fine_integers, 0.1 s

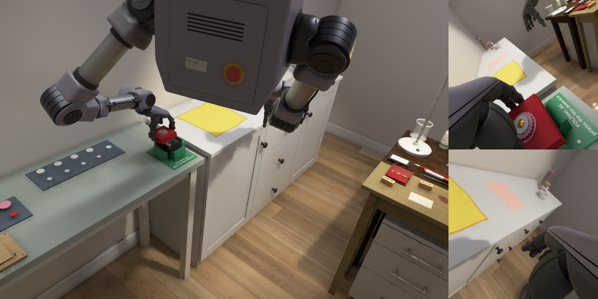R 623 -13 126, 0 0 -100, 100 0 0, 96, tips 15 -12 123, 26 105 124, 5 106 125, -16 106 122, -40 102 103. L 298 335 115, 4 -8 -100, -94 35 -6, 76, tips 15 -2 124, 25 -93 125, 5 -93 125, -12 -43 56, -28 -40 51. Base. Camera -777 -267 872, 80 25 -55, 36 -93 10
62254,-1296,12551,22211,22205,11,9600,1502,-1204,12307,2592,10541,12444,500,10632,12533,-1610,10617,12174,-3972,10201,10319,29767,33543,11478,17768,-25648,1403,7562,1453,-242,12446,2472,-9300,12525,500,-9308,12526,-1178,-4294,5597,-2772,-4005,5094,0,0,0

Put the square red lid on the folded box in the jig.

62227,-1349,12531,22215,22214,0,9600,1499,-1201,12307,2592,10539,12445,500,10631,12533,-1610,10615,12175,-3972,10200,10320,32854,32830,10382,18183,-25291,1783,6111,1595,-1440,12514,2475,-8834,12632,500,-8656,12518,-1161,-4226,5583,-2751,-4013,5087,6,-1,3
